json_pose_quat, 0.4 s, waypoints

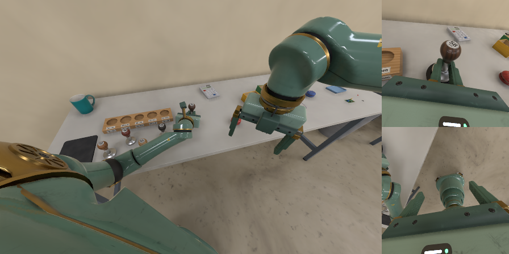R 412 -5 244, 0 0 -100, 0 -100 0, 110. L 596 293 68, 88 31 -35, 33 -94 0, 17. Camera 147 40 523, 58 34 -74, 50 -87 0
{"right": {"position": [0.412, -0.005, 0.244], "rotation": [0.000, 1.000, 0.000, -0.001], "gripper": 0.110}, "left": {"position": [0.596, 0.293, 0.068], "rotation": [0.096, -0.810, -0.136, -0.562], "gripper": 0.017}}

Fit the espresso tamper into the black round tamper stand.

{"left": {"position": [0.598, 0.297, 0.062], "rotation": [0.099, -0.809, -0.138, -0.563], "gripper": 0.000}}
